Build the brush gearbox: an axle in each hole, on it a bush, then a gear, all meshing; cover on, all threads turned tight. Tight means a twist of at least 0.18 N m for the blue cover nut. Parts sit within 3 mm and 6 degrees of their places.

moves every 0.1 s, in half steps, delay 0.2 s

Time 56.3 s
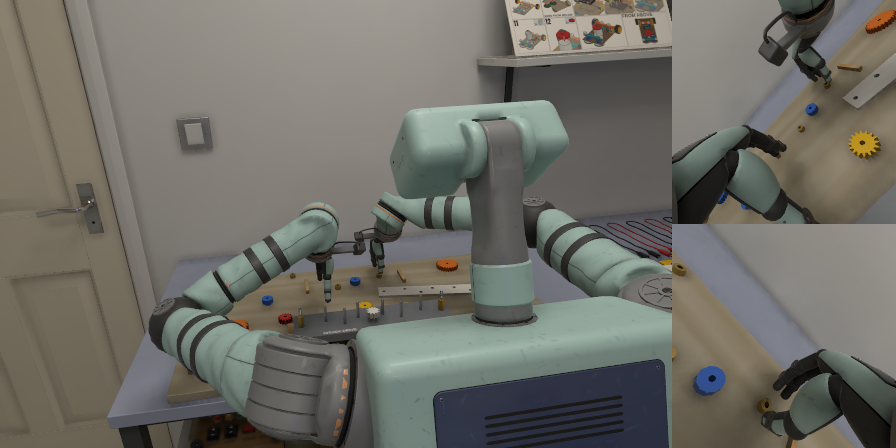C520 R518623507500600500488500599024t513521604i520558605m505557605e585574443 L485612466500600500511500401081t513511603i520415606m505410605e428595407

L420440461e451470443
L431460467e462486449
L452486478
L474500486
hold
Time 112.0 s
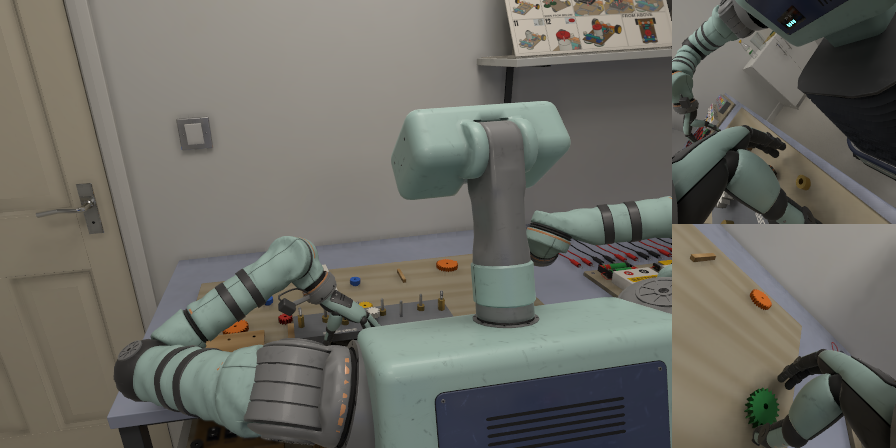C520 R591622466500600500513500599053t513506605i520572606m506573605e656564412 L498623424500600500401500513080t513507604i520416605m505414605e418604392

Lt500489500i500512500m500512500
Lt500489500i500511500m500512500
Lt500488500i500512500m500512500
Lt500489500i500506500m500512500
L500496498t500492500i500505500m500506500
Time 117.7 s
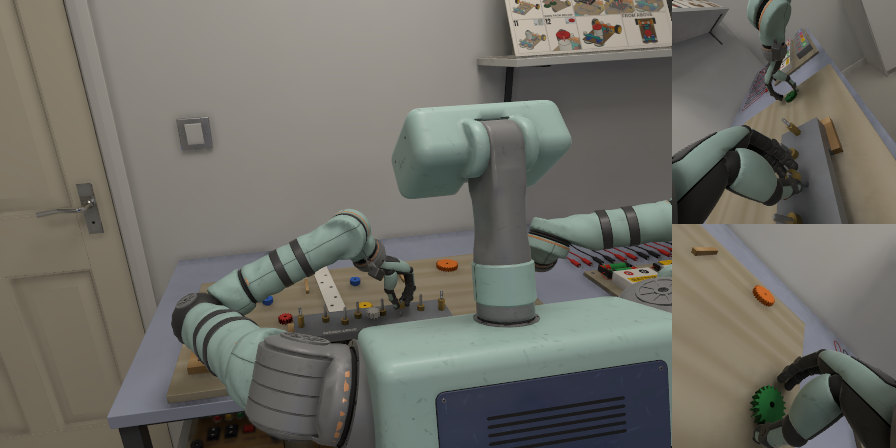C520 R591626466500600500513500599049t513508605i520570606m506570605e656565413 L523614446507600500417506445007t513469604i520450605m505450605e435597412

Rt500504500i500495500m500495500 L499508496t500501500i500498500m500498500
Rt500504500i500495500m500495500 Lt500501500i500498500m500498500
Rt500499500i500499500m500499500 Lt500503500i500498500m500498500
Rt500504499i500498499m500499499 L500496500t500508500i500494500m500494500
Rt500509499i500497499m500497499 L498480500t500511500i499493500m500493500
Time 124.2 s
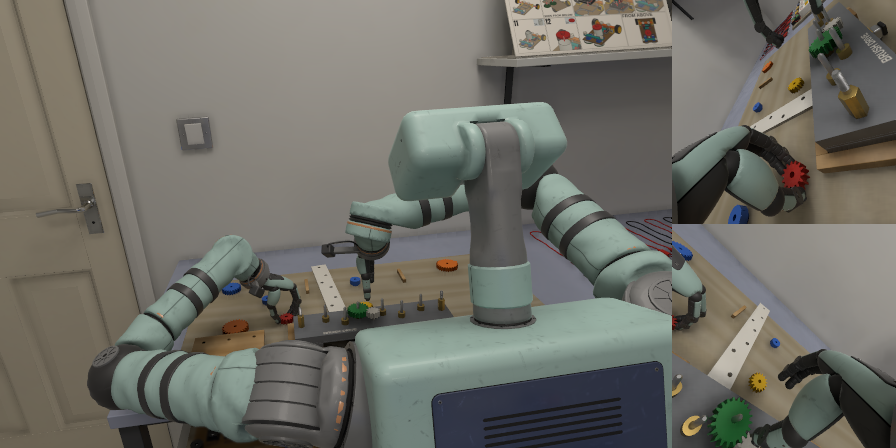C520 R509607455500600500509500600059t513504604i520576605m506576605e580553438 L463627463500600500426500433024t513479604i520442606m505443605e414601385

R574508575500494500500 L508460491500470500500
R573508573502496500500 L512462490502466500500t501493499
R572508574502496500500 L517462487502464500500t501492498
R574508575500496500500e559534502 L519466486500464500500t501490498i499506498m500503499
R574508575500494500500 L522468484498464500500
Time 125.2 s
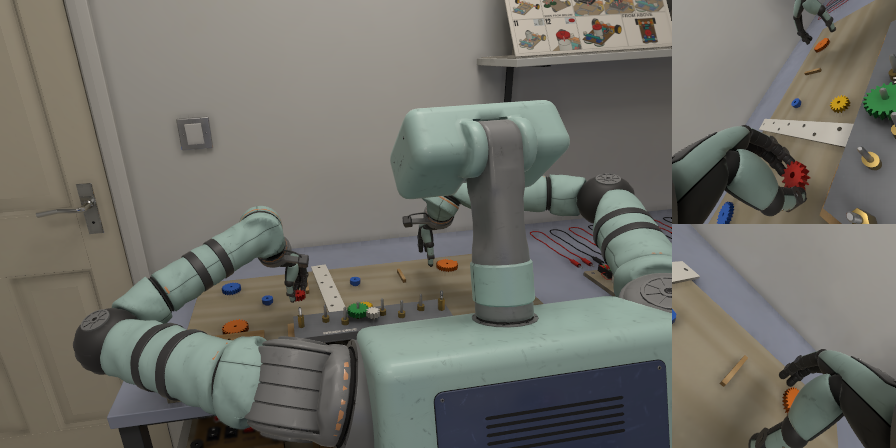C520 R548613499500600500499500600065t513500604i520578605m506578605e615564440 L471611457500600500474500403023t513479604i520442605m505444605e412586385

R564532565 L531482478498464500500
R544536542500498500500 L531482478498464498500
R521534519 L531484478500464498500
R505518505502498498500 L531484478500464500500
L531484478500464500500
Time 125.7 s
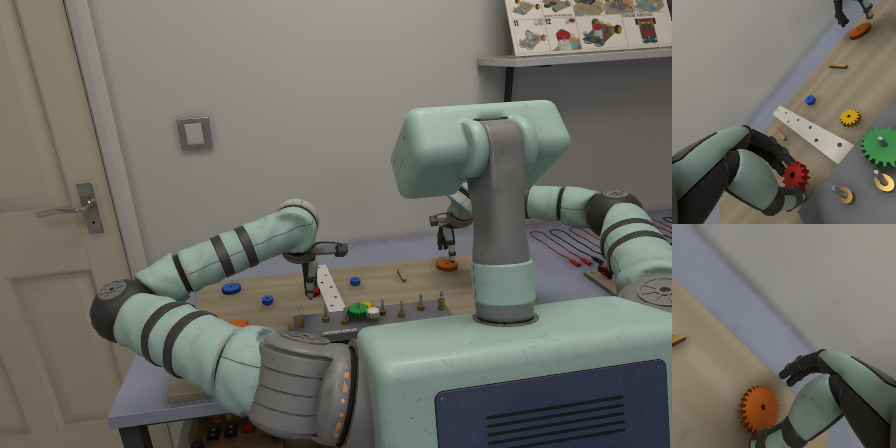C520 R563621515500600499496501600065t513500604i520578605m506578605e620571440 L479607452500600500508500400023t513479604i520442605m505444605e416579392

L532486476500464500500
L532488476500464500500
L531490478498462500500
L531494478498464500500
L524506483500478500500
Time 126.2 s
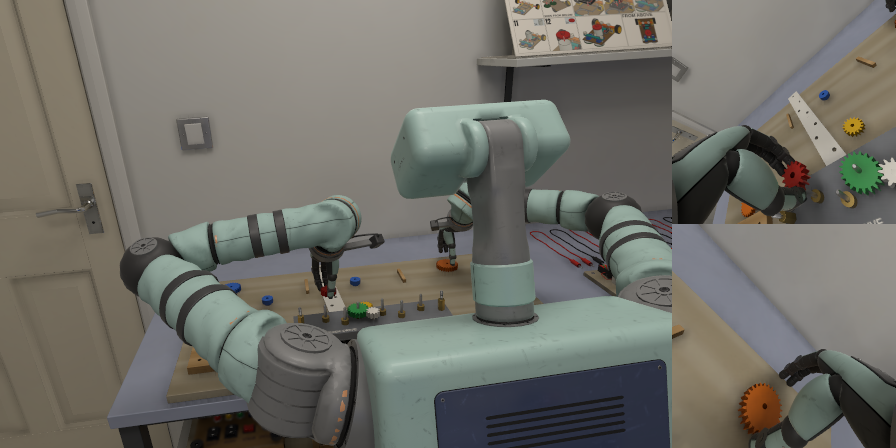C520 R564622516500600500495500600065t513500604i520578605m506578605e620573440 L488604446500600500541500409023t513479604i520442605m505444605e425567403

L515516489500492498500
L506512493500498498500
hold
hold
hold
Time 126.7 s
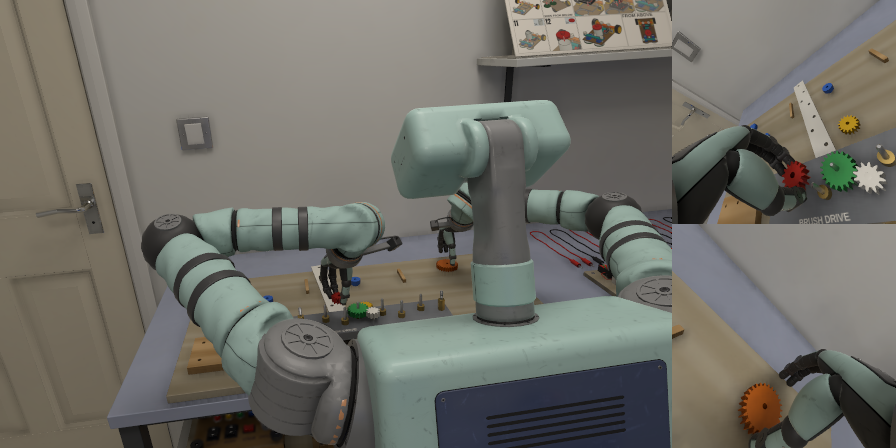C520 R564622516500600500495500600065t513500604i520578605m506578605e620573440 L492606443500600500554500416023t513479604i520442605m505444605e432560408

hold
L500498498
hold
R499498496 L498498498
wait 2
Lt500489497
hold
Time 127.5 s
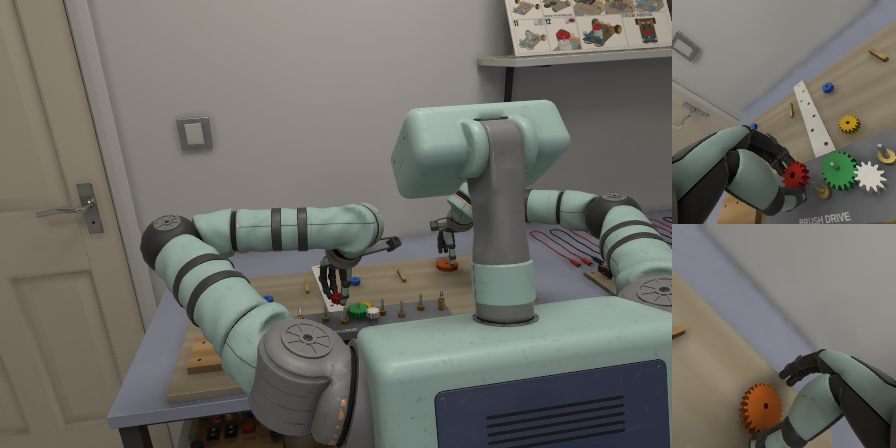C520 R563623515500600500495500600065t513500604i520578605m506578605e620573440 L492607443500600500553500415023t513479604i520442605m505444605e432560408

L505500495
L515506489
L517508489
L509506494e510510510
L503506496e503514507
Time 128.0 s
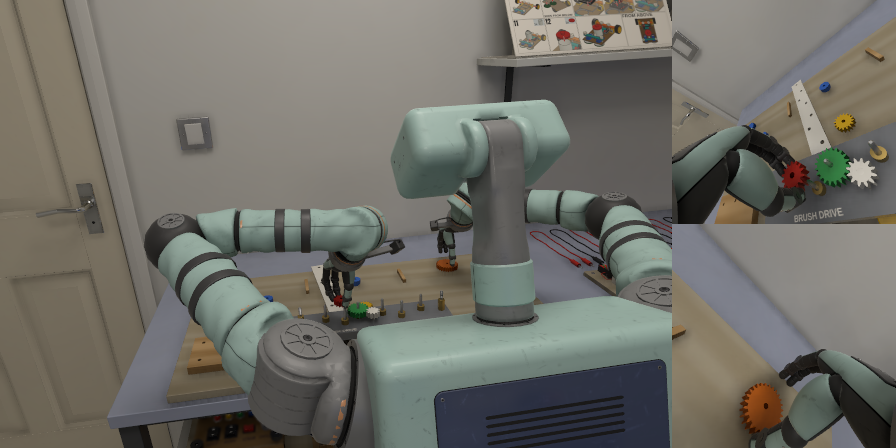C520 R563623515500600500495500600065t513500604i520578605m506578605e620573440 L494608442500600500553500415023t512479604i520442605m505444605e433560409

L500508498e501518506
L500506498e501518506
hold
hold
hold
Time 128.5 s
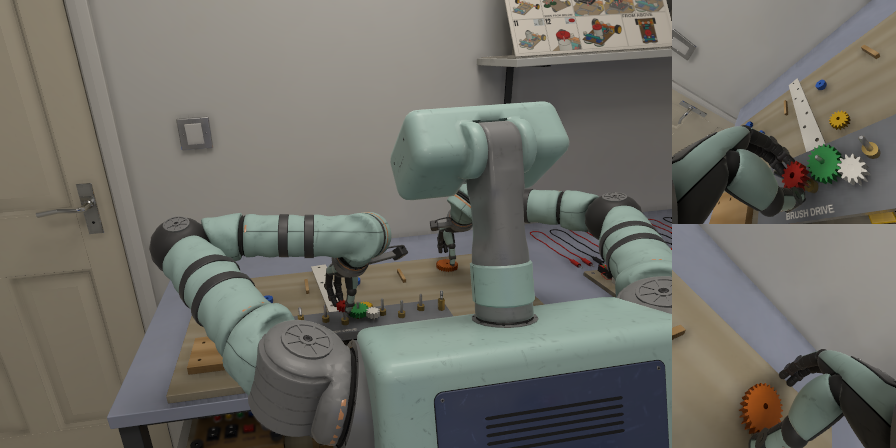C520 R563623515500600500495500600065t513500604i520578605m506578605e620573441 L495610442500600500553500415023t512479604i520442605m505444605e434562410

hold
Lt502490497
L498500498500498500500
R498508498 L499508496
R498518500t500503500i500497500m500497500 L497518495500498500500t502492499i499506499m500502500
R500522500t500505500i500495500m500495500 L497522495t500497500i500502500m500501500
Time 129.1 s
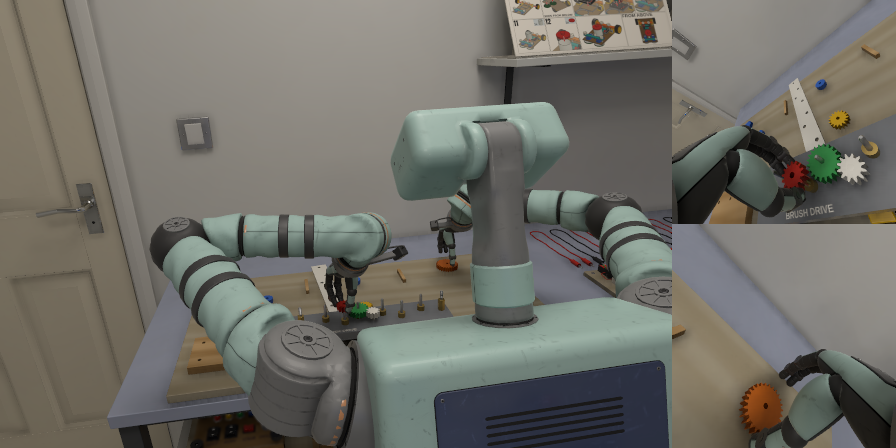C520 R563622515500600500495500600065t513500604i520578605m506578605e620573441 L494611442500600500554500416023t512479604i520442605m505444605e434562410

R500520498t500505500i500495500m500495500 L499522496t499500500i500499500m500499500
R501512496t500505500i500495500m500495500 L501512496t499501500i500499500
Rt500505500i500495500m500495500 Lt500502500i500498500m500498500
Rt500505500i500495500m500495500 Lt500502500i500498500m500497500
R500496498t500501500i500498500m500495500 L500494498t500505500i500495500m500493500
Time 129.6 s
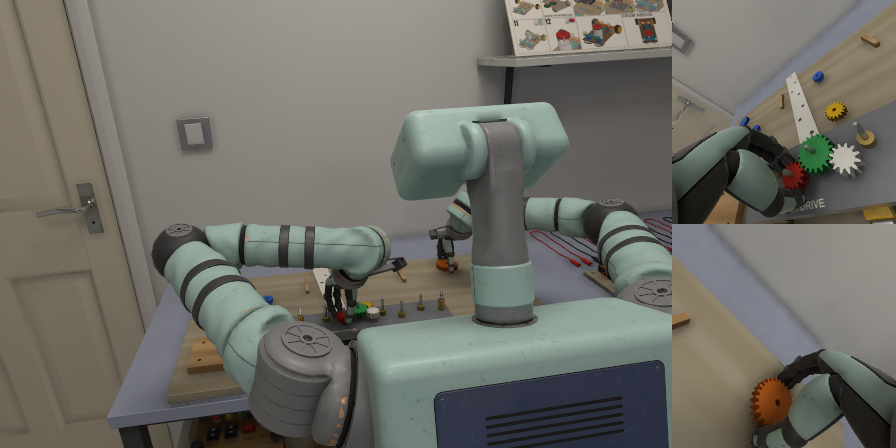C520 R563628516500600500495500600055t513505604i520572605m505573605e620576441 L494616442500600500555500416026t512480604i520441606m505443605e433565411

Rt500502500m500499500 L498480500t501504500
Rt500507500i499498500m500499500 L492464498
Rt500512500i499496500m500497500 L465452501502510500500
R499492496t501513499i499495500m500495499 L436448503500518500500
R493476492i500493500m500494499 L418452503500522500500e421528420
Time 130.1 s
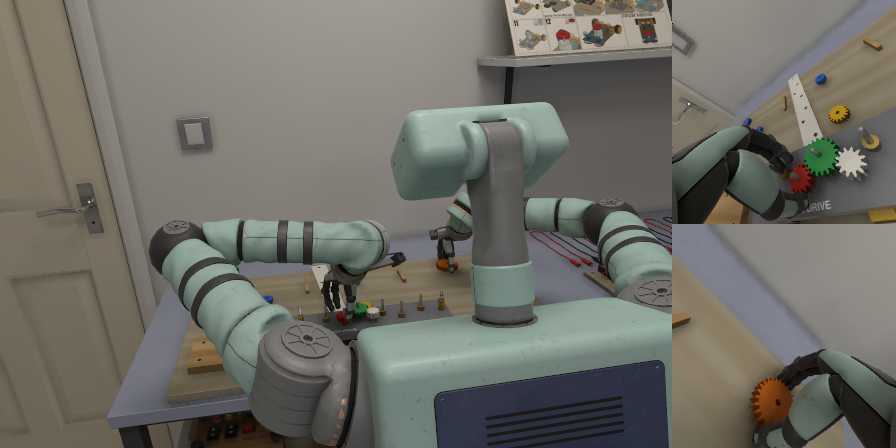C520 R563628516500600500495500600051t513506604i520570605m505570605e620576441 L493612442500600500555500416036t512485604i520436606m505436605e433563410

R484460487 L411458506500524500500e430530414
R460454465 L407462505500524502500
R436456444500498500500 L409464505502524502500
R422462433500496500500 L409464505502524502500
R419470430500494502500 L409466507500524502500
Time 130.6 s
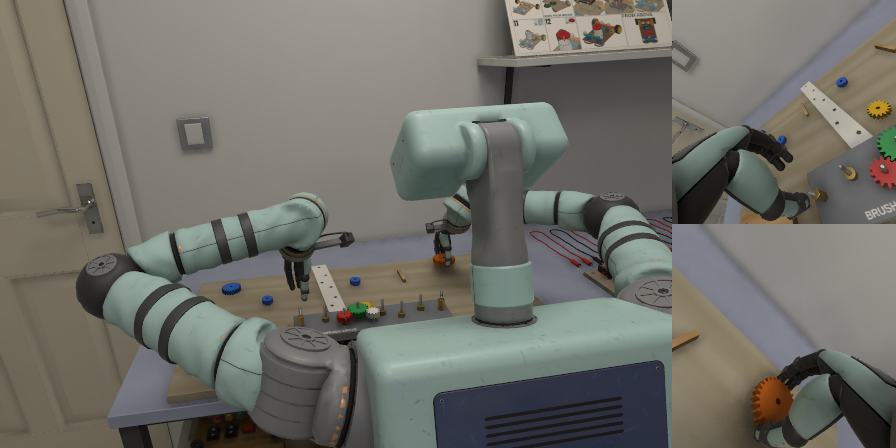C520 R559622512500600500495500600048t513508604i521569606m505570605e619572441 L472601443501600499536499407037t513485604i520436606m505436605e414567386

R419474430 L409470507500522500500
R419476430498496500500 L415474507502522500500
R419476430498496500500 L436488503502516502500
R419476430500496500500 L461502500500508502500
R419474430500496500500e436488503 L484504501
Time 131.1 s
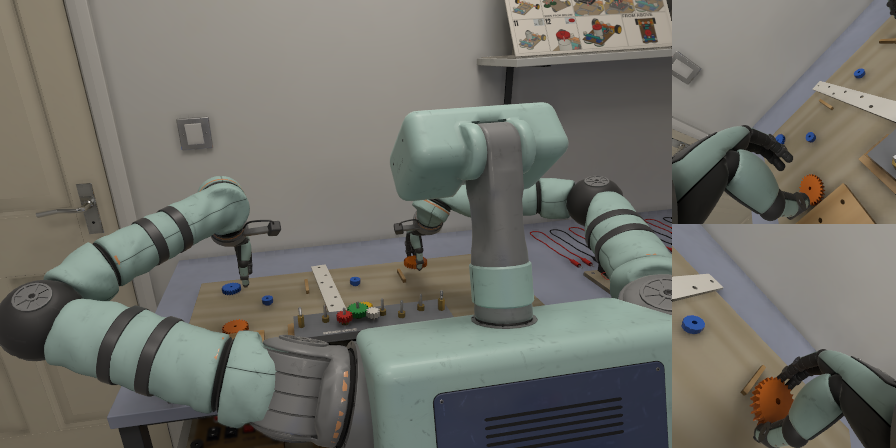C520 R537614493500600500491500600048t513508604i521569606m505570605e609564442 L446593445501600500516500401037t513485604i520436606m505436605e408561360

R419474430500496502500
R421476430500496502500
R421476430500494500500 L503498496
R419474430
R419474430500496500500
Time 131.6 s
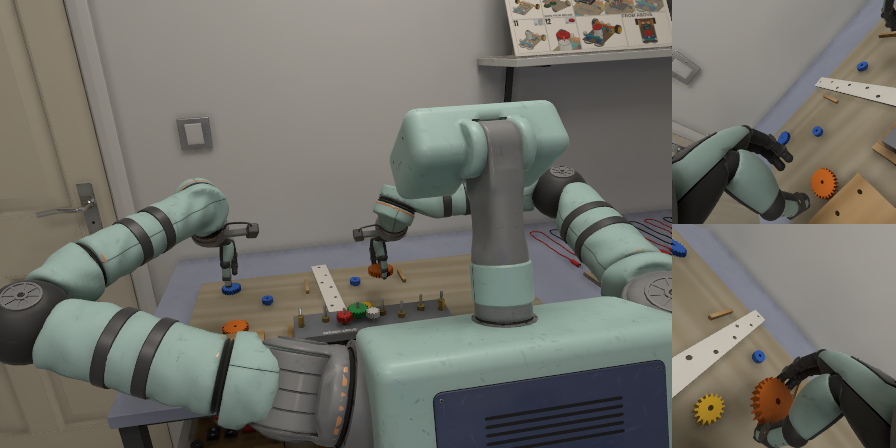C520 R514608473500600500487500599048t513508604i521569606m505570605e592559441 L441594445500600500512500401037t513485604i520436606m505436605e409559357

R419478428500496502500
R424488433500496502500
R447506452
R473518474e468522495
R492514490
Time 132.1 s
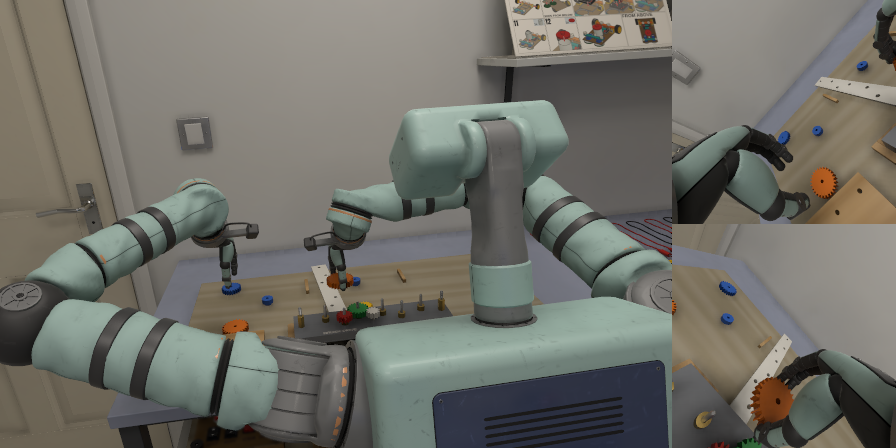C520 R492603454500600500483500599048t513508604i521569606m505570605e571553435 L441594445500600500512500401037t513485604i520436606m505436605e409559357

hold
hold
hold
hold
hold
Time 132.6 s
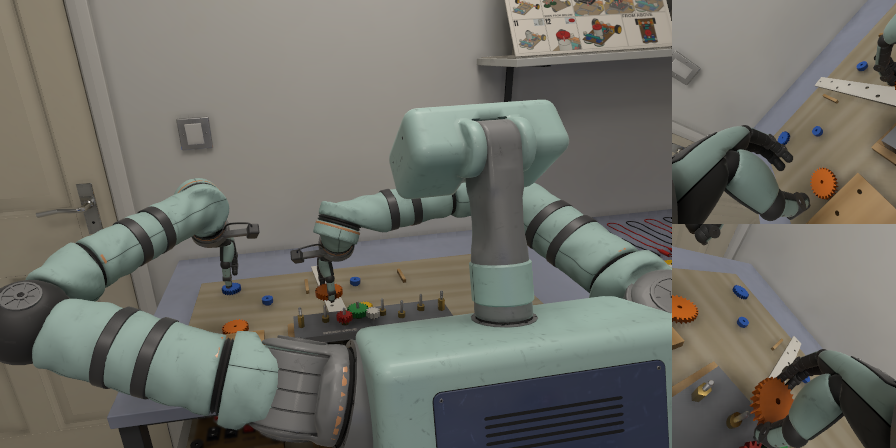C520 R488607451500600500483500599048t513508604i521569606m506570605e567556434 L441594445500600500512500401037t513485604i520436606m505436605e409559357

hold
R504496499 L504494499
hold
hold
hold
R498500489
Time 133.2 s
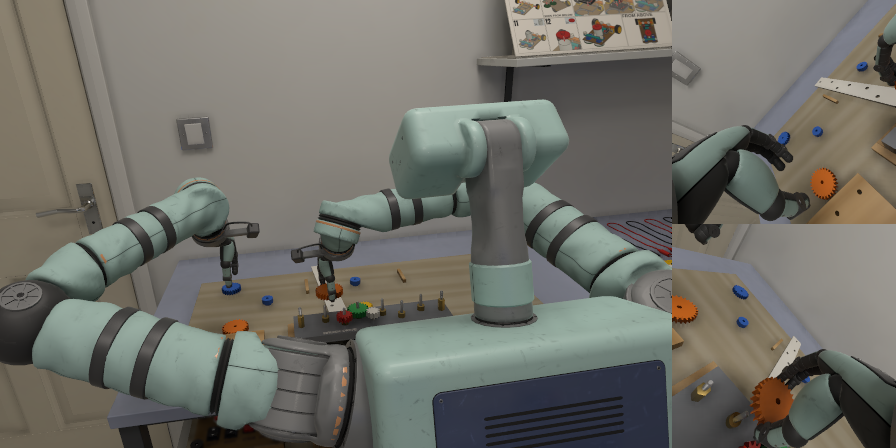C520 R488606451500600500483500599048t513508604i521569606m506570605e567556434 L441593445500600500512500401037t513485604i520436606m505436605e409560357

R492504478
R491506474
R491506476
R495506485
R499504494
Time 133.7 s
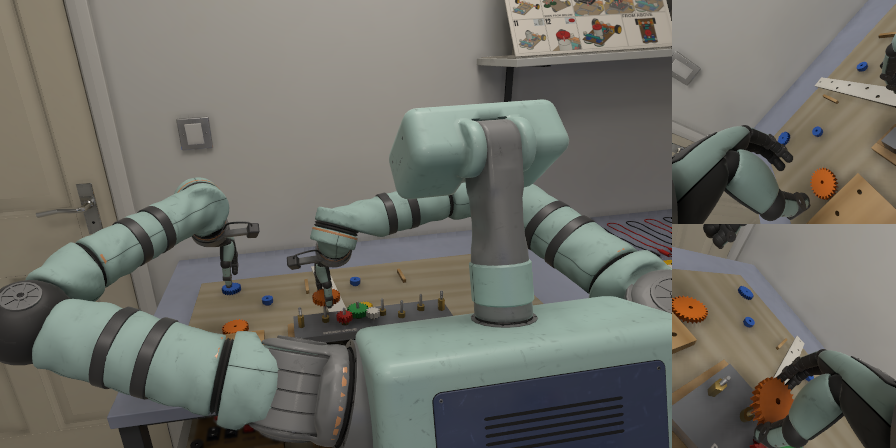C520 R486608447500600500483500599048t513508604i521569606m506570605e565556433 L441593445500600500512500401037t513485604i520436606m505436605e409559357

R502506498
R502508498
hold
R502498498
hold
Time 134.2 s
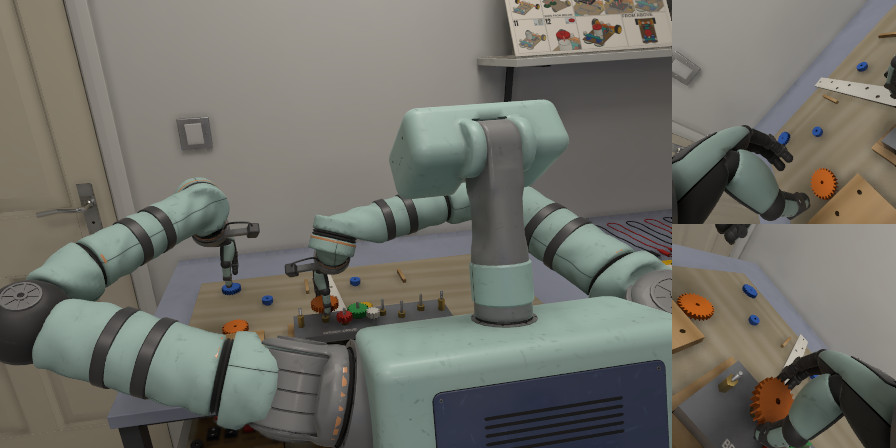C520 R485611446500600500483500599048t513508604i521569606m506570605e564557433 L441593445500600500512500401037t513485604i520436606m505436605e409560357

hold
R503508496 L499504512t500505500i500495500m500495500
R503518495500502500500t501508499i499495499m500496499 L493514533t500511500i500490500m500490500
R503522496t500503500i500498500m500499500 L486524558
R502520498t500499500i500501500m500501500 L480532575
R502512498t500499500i500502500m500502500 L478536585
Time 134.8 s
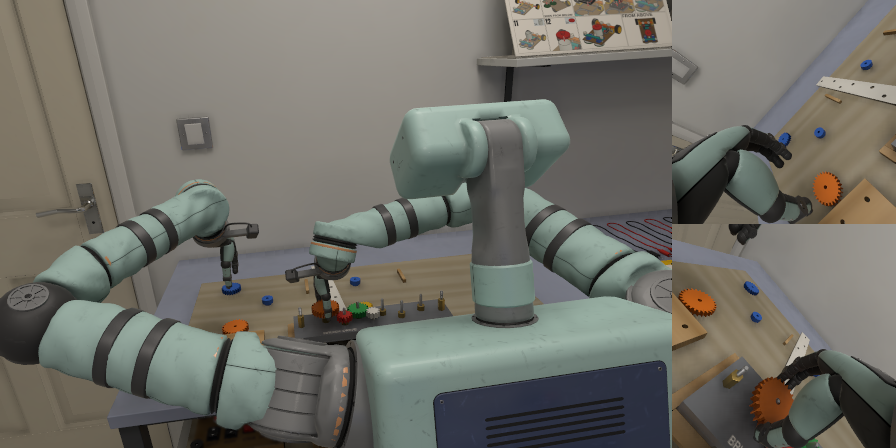C520 R486613445500600500484500599049t513508604i520569605m505569605e563558433 L439596451500600500512500401050t512492604i520429606m505429605e408562361

Rt500499500i500502500m500502500 L479538588
Rt500498500i500503500m500503500 L479538588
R503494496t500495500i500506500m500506500 L479536588504498501500
R502482498t500494500i500507500m500506500 L479536588
R506464501t500505500i499497500m500496500 L478538587
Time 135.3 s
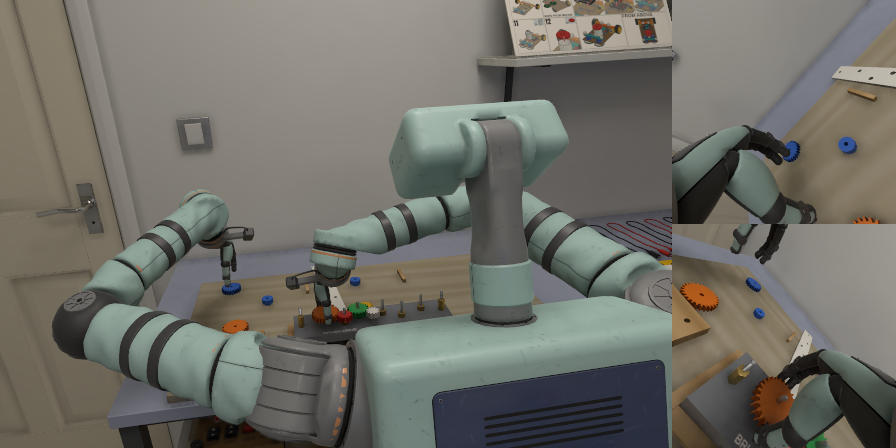C520 R486616445500600500484500599054t513505604i521573606m506573605e563560434 L433607475501600499512499401058t512496604i520426606m505426605e410576381

R517448516500496500500t500506500i499496500m500495500 L478542585502498502500
R532442531500492500500e538484512 L482542578
R549464549500490500500t500504500i500496500m500496500 L488538555
R561496562500490500500t500501500i500500499m500499500 L493530531
R562518564500490500500t500505500i500498500m500497500 L497512514
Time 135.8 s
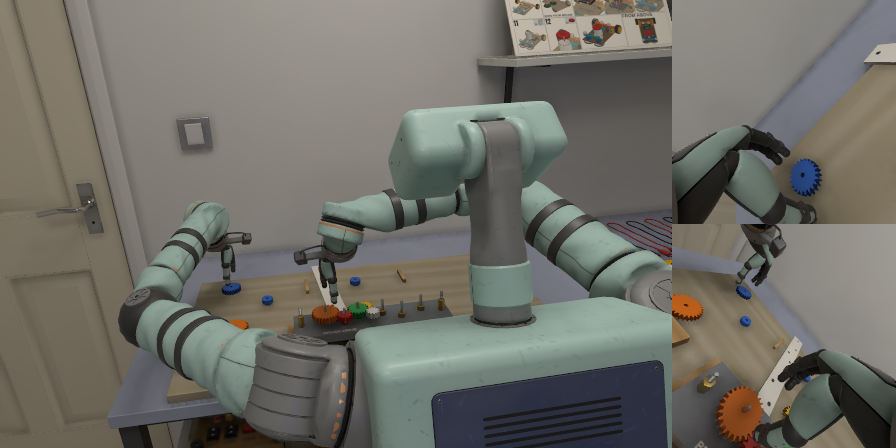C520 R490606451500600500480500598051t513508604i520572606m506571605e568555435 L426619497501600499513499401058t512496604i520426606m505426605e421587400

R559536559500490500500t500501500i500498500
R549550549500490500500t500503500
R539560539500490500500t500499500i500498500
R524552523
R512538509500498500500
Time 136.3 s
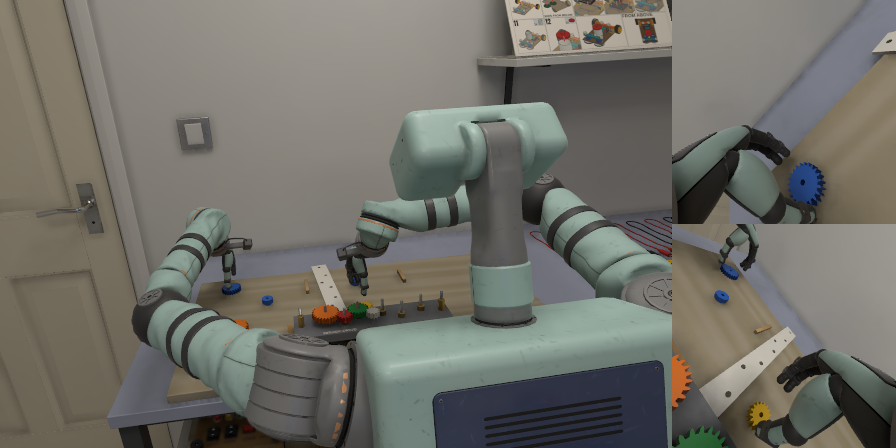C520 R504615467500600500470500596045t513511604i520569605m505568606e586562442 L425622500500600500514500401058t512496604i520426606m505426605e424589404

R504518499
hold
hold
hold
R502508500
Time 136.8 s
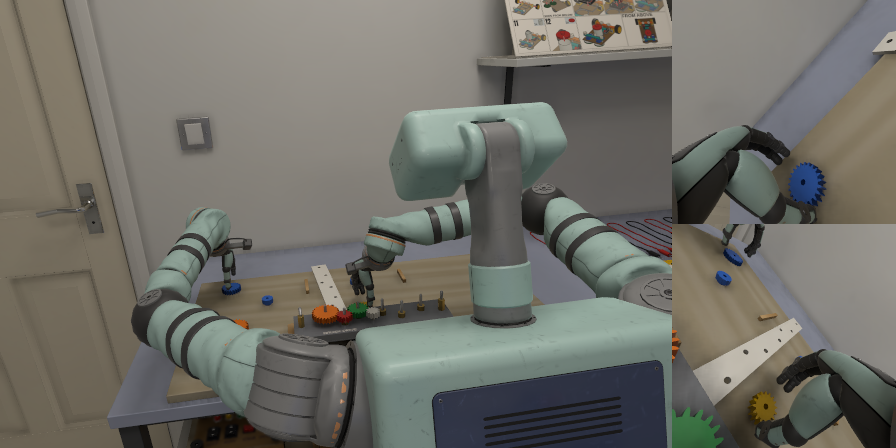C520 R507622469500600500469500595045t513510604i520568605m505568606e589568443 L425622500500600500514500401058t512496604i520426606m505426605e424589404

R502520500t500503500i500497500m500497500e497528504
R502522500t500505500i500495500m500495500
R502520498i500495500m500495500
R503512496t500504500i500495500m500494500
Rt500504500i500495500m500494500
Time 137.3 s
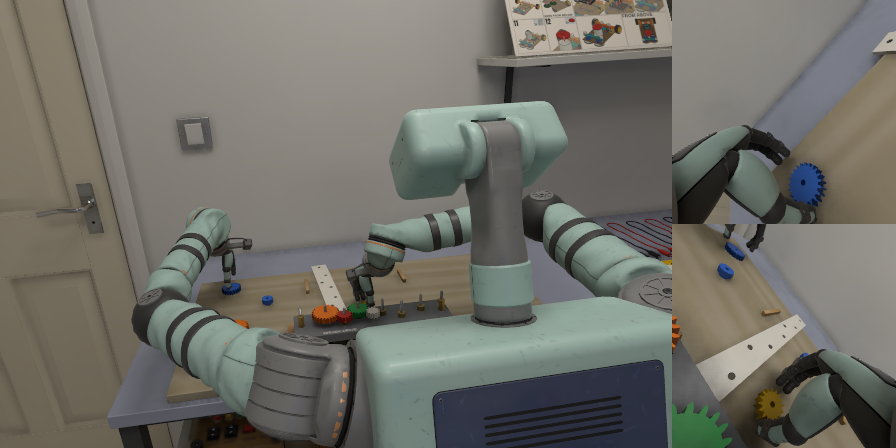C520 R507627470500600499469501595039t513513604i520565605m505565606e589571444 L425622500500600500514500401058t512496604i520426606m505426605e424589404

R502498498t500504500i500495500m500494500
Rt500504500i500495500m500494500
Rt500501500i500499500m500499500
Rt500506499i500498499m500498498
Rt500510498i499497499m500496498
R502494498t501512498i499496499m500495498
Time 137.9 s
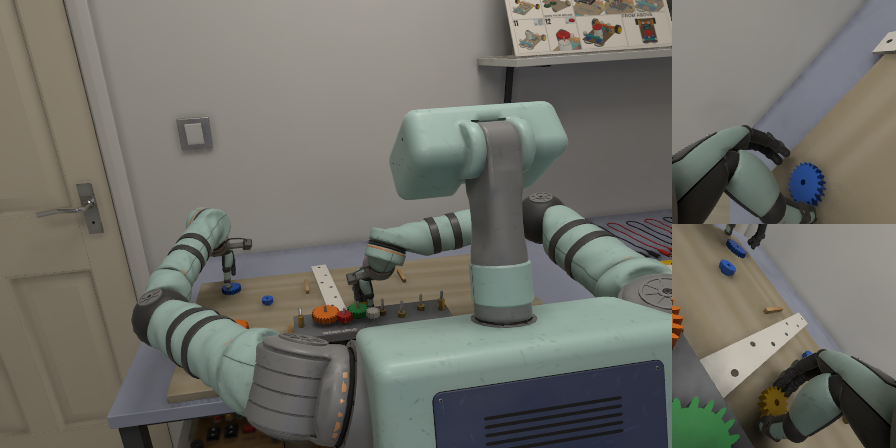C520 R507628470500600500469500595030t513516605i520559606m505558606e589572444 L425622500500600500514500401058t512496604i520426606m505426605e424589404

R503482496i499495499m500494499
R503466495i500494499
R509444486502510500500m500494498
R516426473502522500500
R524424456500528500500
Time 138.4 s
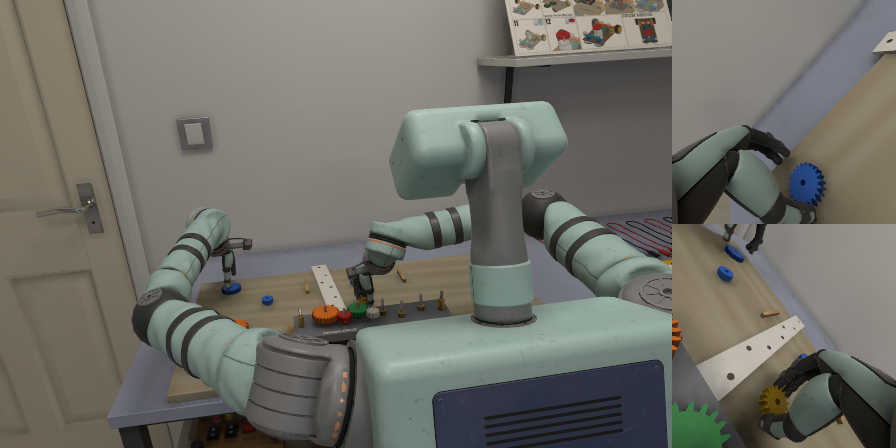C520 R507623469500600500470500595028t513518604i520559605m505558606e589570444 L425622500500600500514500401058t512496604i520426606m505426605e424589404

R530430445498530500500
R534440438498530500500
R534454436500526498500
R526482456500516498500
R513508478
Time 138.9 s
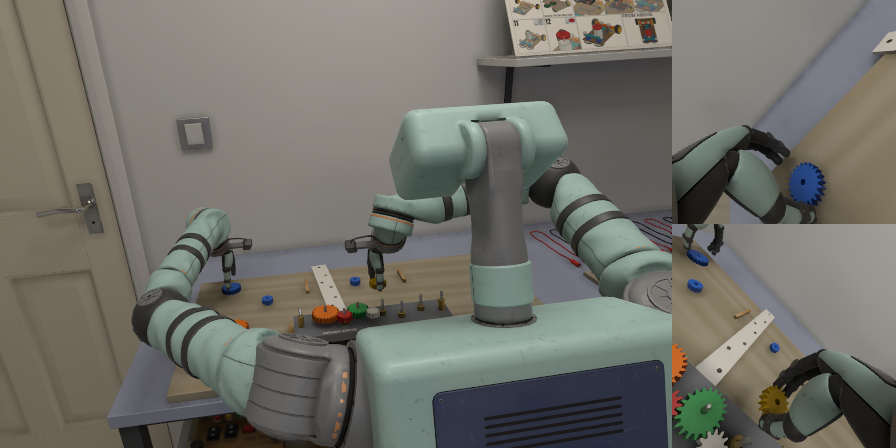C520 R514606456499600500495500600028t513518605i521558605m506558605e590554440 L425622500500600500514500401058t512496604i520426606m505426605e424589404

R506512491
hold
hold
hold
hold
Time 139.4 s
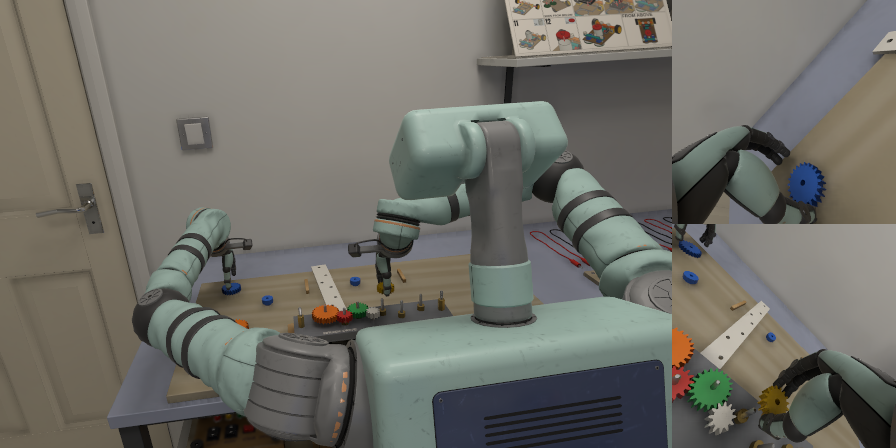C520 R516607452500600500499500600028t513518605i521558605m506558605e590551438 L425623500500600500514500401058t512496604i520426606m505426605e424589404

R497500493
R494504491
R492504488e489512504
R493504486e489512504
R496506491e493514505
